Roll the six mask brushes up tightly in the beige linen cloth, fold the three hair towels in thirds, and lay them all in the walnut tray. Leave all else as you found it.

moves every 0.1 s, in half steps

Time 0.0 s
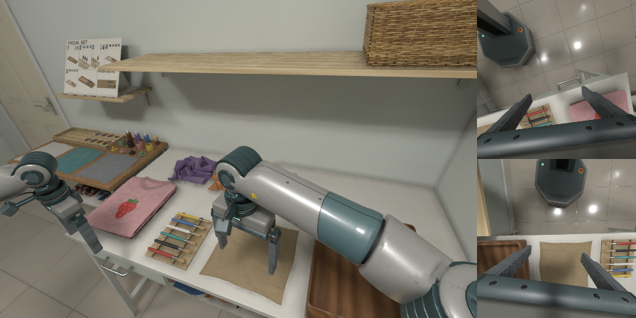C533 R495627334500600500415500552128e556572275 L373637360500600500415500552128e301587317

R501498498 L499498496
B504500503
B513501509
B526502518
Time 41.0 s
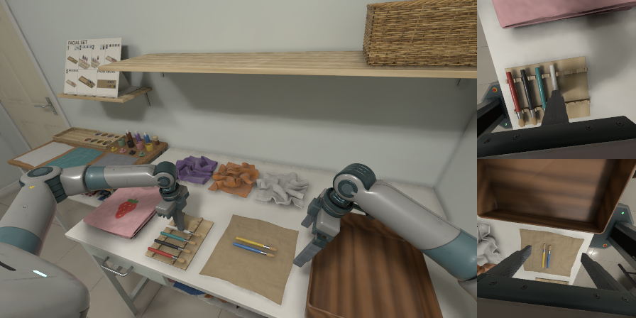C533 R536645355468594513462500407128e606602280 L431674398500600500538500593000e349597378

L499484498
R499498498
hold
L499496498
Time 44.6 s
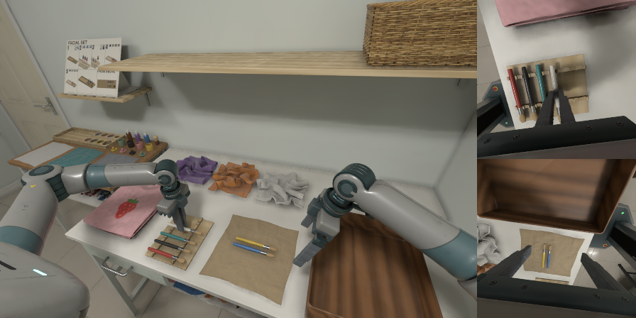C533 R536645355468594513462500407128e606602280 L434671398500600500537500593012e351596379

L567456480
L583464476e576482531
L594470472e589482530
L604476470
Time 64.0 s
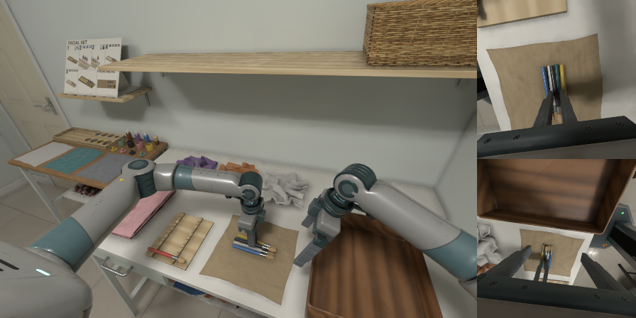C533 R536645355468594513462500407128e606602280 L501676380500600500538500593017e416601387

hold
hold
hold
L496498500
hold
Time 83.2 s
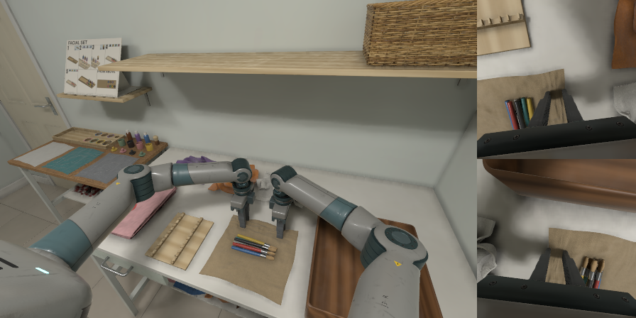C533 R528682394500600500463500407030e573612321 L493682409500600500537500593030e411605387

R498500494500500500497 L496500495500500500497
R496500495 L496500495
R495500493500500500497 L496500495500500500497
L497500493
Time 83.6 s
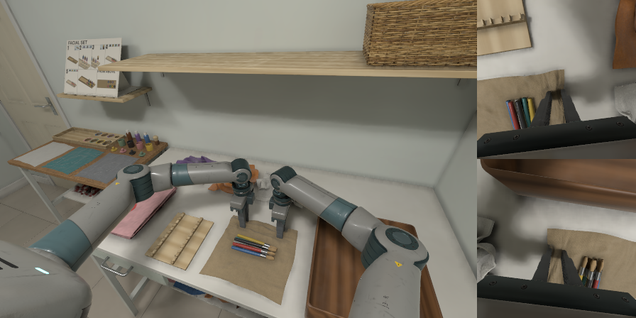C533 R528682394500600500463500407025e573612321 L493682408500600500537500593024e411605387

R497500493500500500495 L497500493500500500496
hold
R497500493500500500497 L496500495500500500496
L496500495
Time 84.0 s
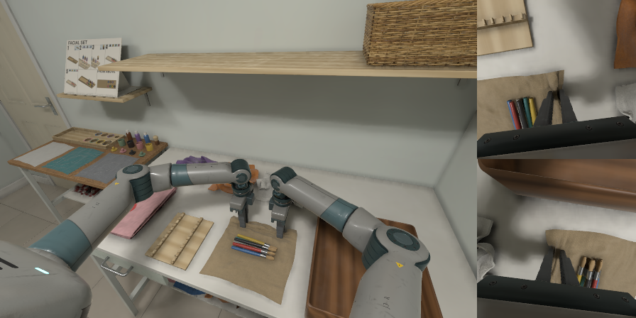C533 R528682393500600500463500407017e573612321 L493682407500600500537500593016e410605387

R497500493500500500495 L496500495500500500496
L497500493
R498500494500500500496 L498500494498500501495
R498500494 L498500494
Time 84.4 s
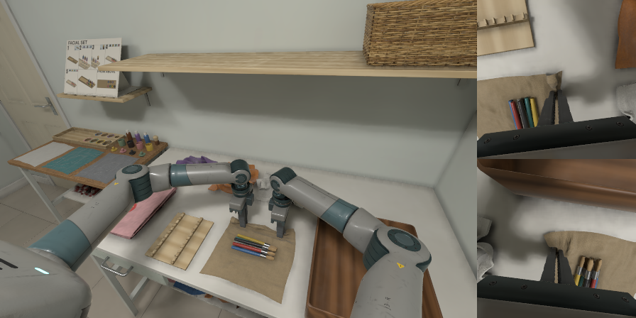C533 R528682392500600500463500407006e574612320 L492682407500600500537500593008e410605387

R498500494499500498495 L498500494
R498500494 L498500494500500500500
R498502494 L498500494
hold
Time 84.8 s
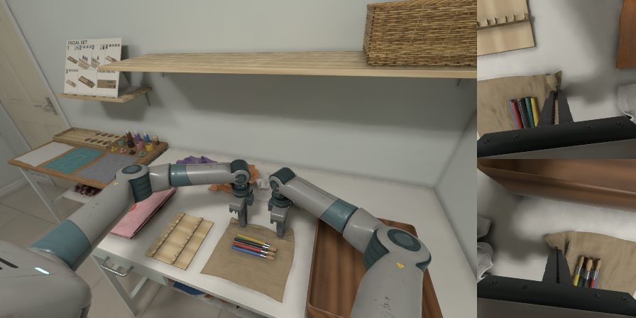C533 R527682392501600500463501407002e574612320 L492682406500600500537500593008e409605387

hold
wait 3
R499494496 L499492496
R498486494 L498484494
R497474493 L496474491e501484502
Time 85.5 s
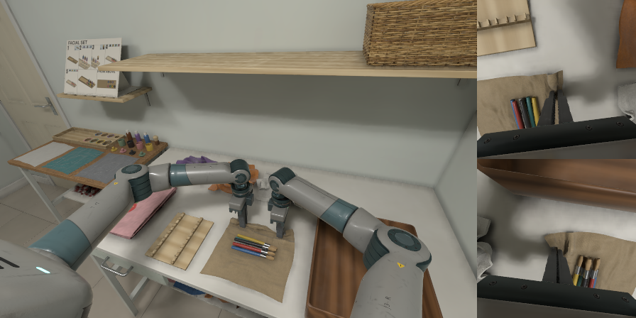C533 R527681391501600500463500407002e574612320 L492681406500600500537500593008e409605387

R496464491 L496466489e499478503
R495460487 L492460486
R493458481 L491458482
R491458476e509478496 L489458476
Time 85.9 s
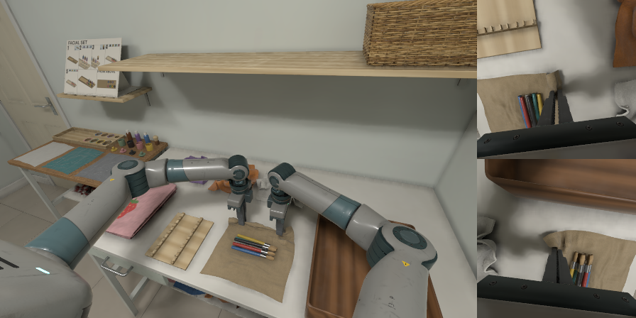C533 R526675389501600500463501407002e575609320 L491675404500600500537500593008e408601388

R489458472e509478496 L489458472
R486460465498500501500e512480493 L486460465
R484464459e513486490 L484464459
R482474453e515494488 L480474454
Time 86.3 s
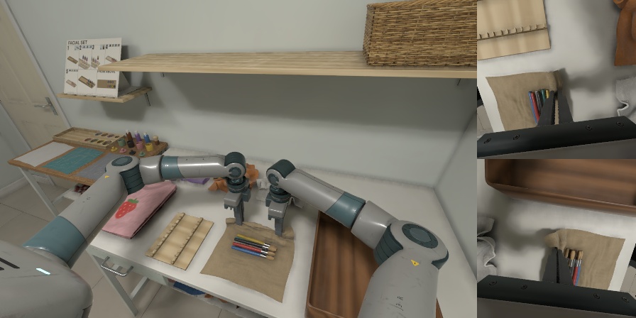C533 R524669384500600500463500407002e578606318 L489669398500600500537500593008e405598388

R481482452e513498489 L479482452
R480490448e516500485 L479490450
R480496450 L480496450
R482506453 L482506453
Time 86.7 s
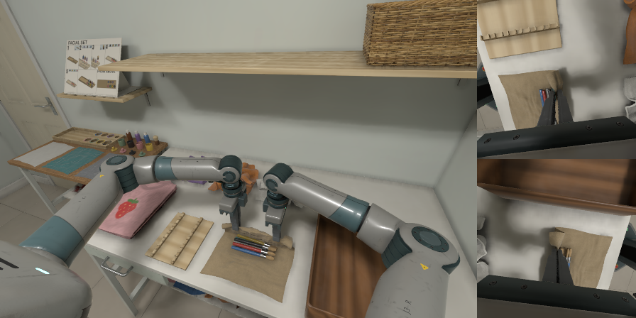C533 R521667376500600500463500407002e580605316 L486667390500600500537500593008e401597389

R483514457 L483512457
R483518462 L483518462
R484518465 L484518465
R487516471 L488518470
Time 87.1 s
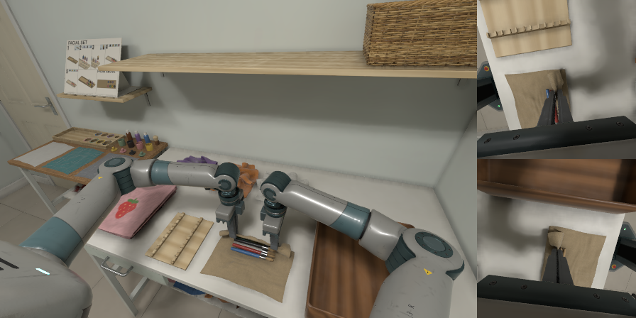C533 R519670370500600500463500407002e582607314 L483670384500600500537500593008e399599389

R491514476 L491514476
R494510485 L494508485
hold
hold
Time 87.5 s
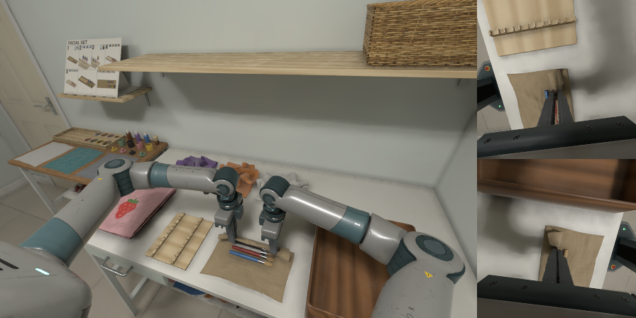C533 R518672368500600499463500407002e582609313 L482672382500600500537500593008e398600389

R499498498
hold
hold
hold
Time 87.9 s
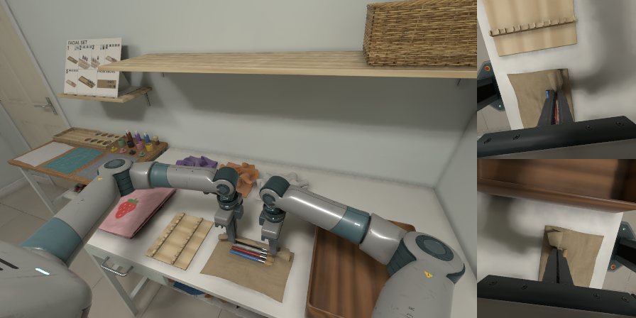C533 R518672368500600499463500407002e582609313 L482672382500600500537500593008e398600389

hold
hold
hold
R498500494 L498502494
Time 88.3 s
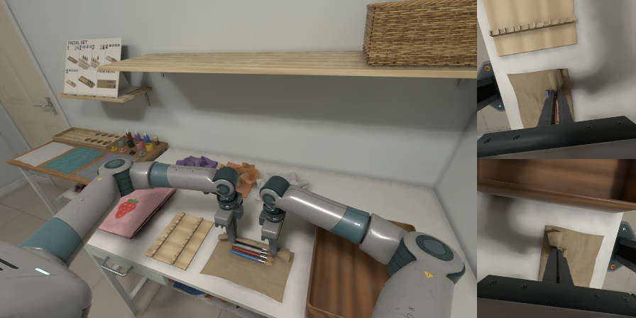C533 R518672368500600499463500407002e582609313 L482672382500600500537500593008e398600389

R496502491 L496504491
R495506487 L495506487
R494506485 L492506486
R493508481 L491506482
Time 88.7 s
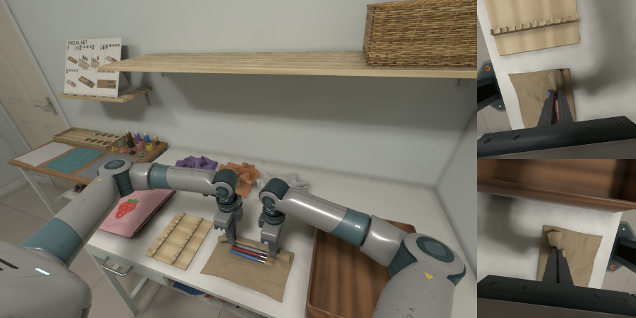C533 R517673366500600500463500407002e583610313 L482673380500600500537500593008e397601389

R493508481 L491508482
R493508481 L492508479
R493506481 L493508481
R493506483 L493506483
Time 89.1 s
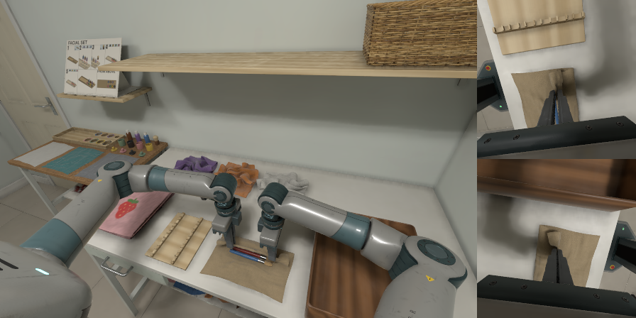C533 R516674363500600500463500407002e583611312 L481674377500600500537500593008e397602389

R494504485 L495506487
L496502491
R496500495
hold
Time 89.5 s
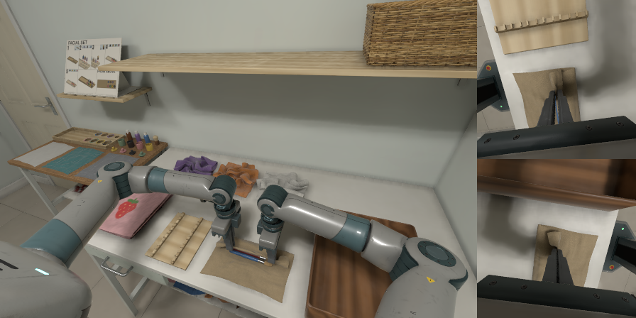C533 R515675362500600500463500407002e583611312 L480675376500600500537500593008e396603389

hold
R499498498
hold
R499498496502500499510 L499500496500500500504
R498498494502500499507 L498500494
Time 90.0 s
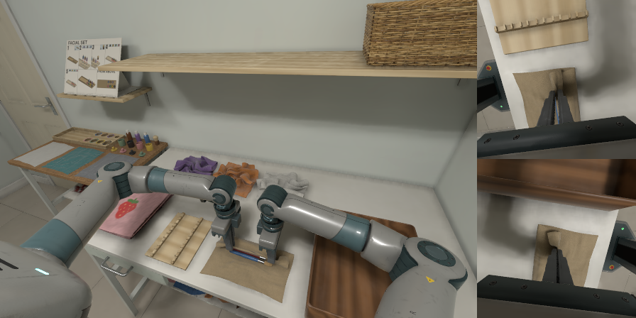C533 R515675362500600500463500407010e583611312 L480675376500600500537500593012e396603389

R496500491500500500506 L495500491500500500504
R496500491 L495500491
R496500491 L495500491
hold
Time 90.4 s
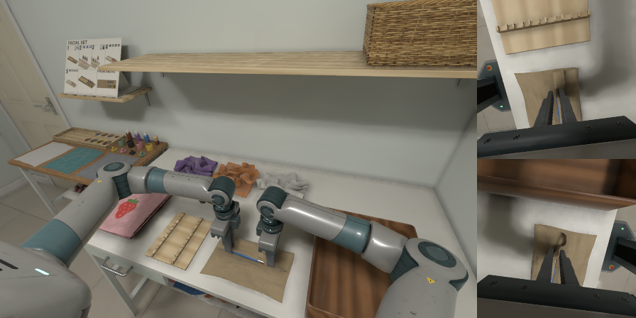C533 R515675361500600500463500407016e584612312 L480675375500600500537500593016e396603389

R497498493 L497498493
R495498487 L495498487e498494501
R492500479 L492498479
R489502476 L491500476
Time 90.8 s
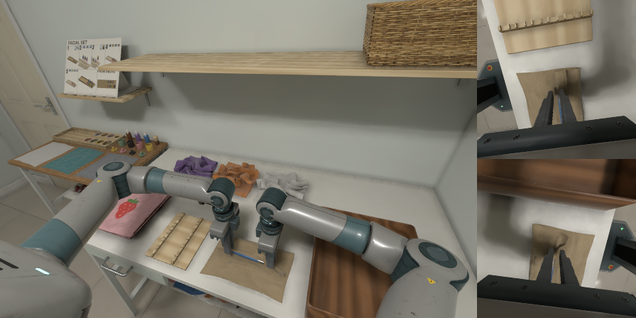C533 R514675359500600500463500407016e584612311 L479675374500600500537500593016e396602389

R490504474 L489504472
R489508472 L489510472
R489512472 L489512472
R490514474 L490514474
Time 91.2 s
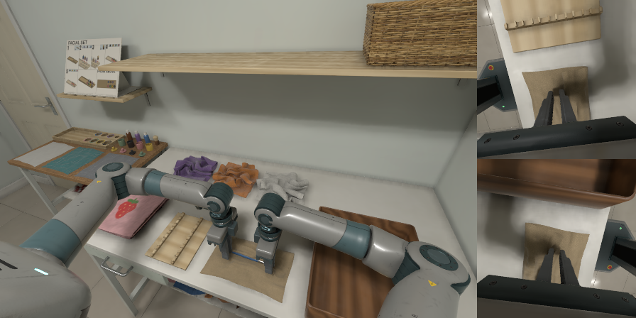C533 R513677355500600500463500407016e584613310 L477677369500600500537500593016e395603388

R488512475 L491512476
R491510476 L491510476
R489500478 L489498478
R493482481 L490482480
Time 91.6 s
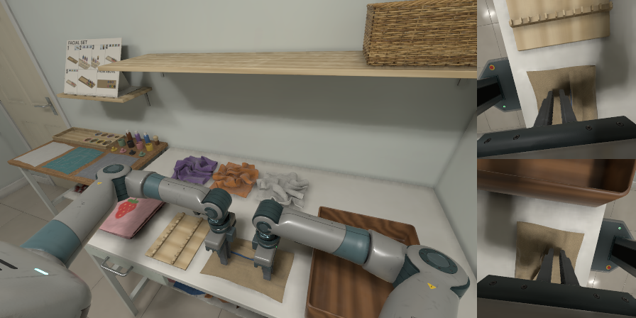C533 R511679351500600500463500407016e584615310 L476679366500600500537500593016e394605388

R492462490 L498462488
R493448503 L508448499
R492446518 L518446508
R493454531 L525454516
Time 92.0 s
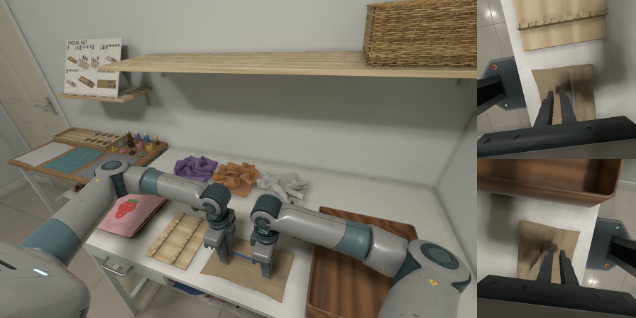C533 R510672351500600500463500407016e584611311 L476672365500600500537500593016e395601389

R494466528 L524468517
R496480519
L506490504
hold
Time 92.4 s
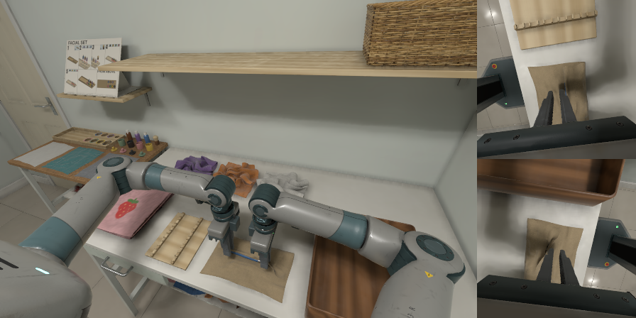C533 R509668355500600499463499407016e582609314 L480668367500600500537500593016e398598389

hold
hold
R505492502504500499500 L494494507500500500503
R512486504507500497496 L488488513500500500504
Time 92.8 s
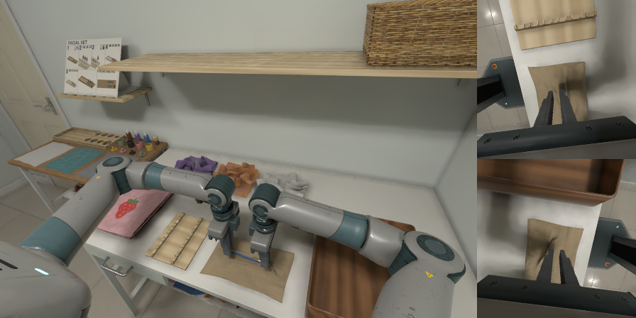C533 R510668355501600500463500407016e582609314 L479668368500600500537500593020e398598389

R523482508511500496500 L483482522
R528482513513500495493 L479480523500500500503
R533488519515500494500 L476480526
R535496525517500493500 L472480528
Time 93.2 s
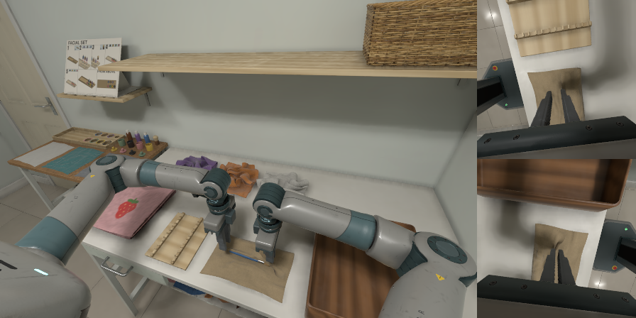C533 R514665358503600508463508408007e585606311 L476665372500600499537501593023e394597389

R535506529519500493500 L467482530
R532514528519500493493 L464486529502500499506
R521524522517500493500 L460488530
R512532515515500494500 L458490529500500500503
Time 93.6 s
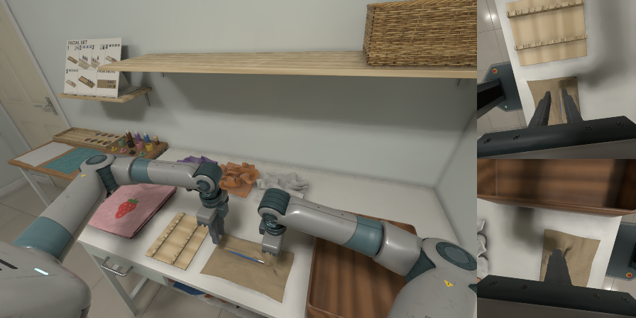C533 R519668362507598518463519409000e587607308 L470662377500600500537500593032e387595389

R505534507513500495500e503518492 L454490531500500500500e454490497
R499530503513500495500 L452492531500500500503
R486520503 L450492532
R472512505 L450494530500500500503
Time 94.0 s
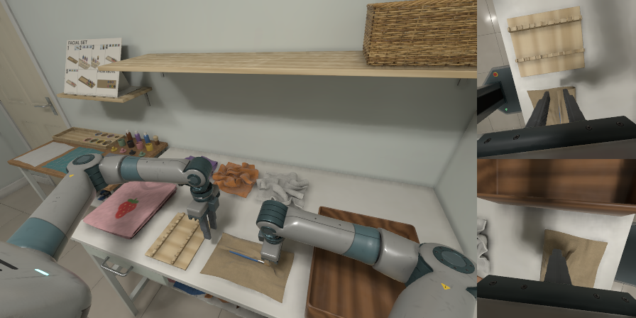C533 R519673363509597524464526410000e588610307 L462661383500600500537500593038e378594388

R461504509 L450494530
R455502511 L447494529500500500504
R451502512 L446496527
R450502511 L446496525501500502503
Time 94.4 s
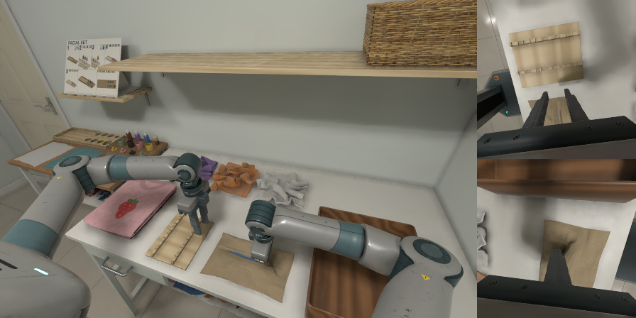C533 R512674366510597524464526410000e583612313 L454661388500600500537500593045e370594386

R449502511 L445496524
R449502511 L446496521501500502503
R449502513 L446498521
R447502514 L445498519500500500503
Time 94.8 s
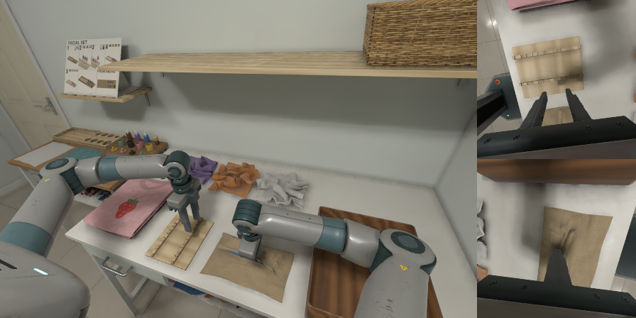C533 R503674368510597524464526410000e576613319 L445661392500600500537500593051e362594383

R448500516 L447498518
R446500517 L449498518500500500503e455496483
R446500517 L451498517
R447500518 L453498518
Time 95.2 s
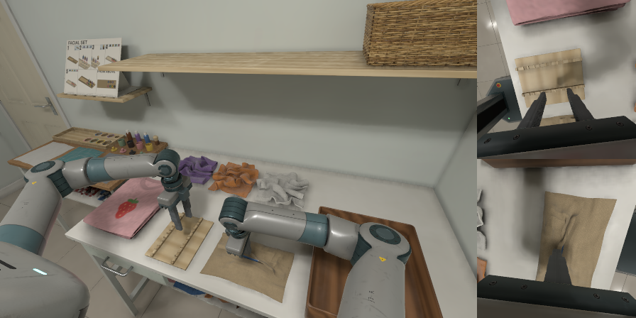C533 R494675371510597524464526410000e568614324 L436661395500600499538500593054e354593380

R447498518 L455498517
R448498520 L457498517502500499504
R447498518 L458498514
R447500518 L462498513
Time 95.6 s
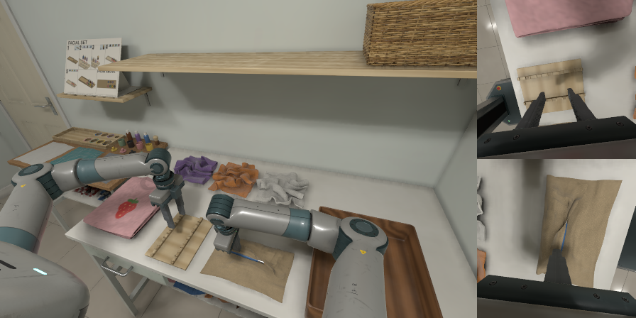C533 R486675375510597524464526410000e560614330 L429661398500600500537500593058e347593377

R448502516 L466498511
R448506516 L469498510
R450510515 L479496506
R452512514 L488496502501500502503
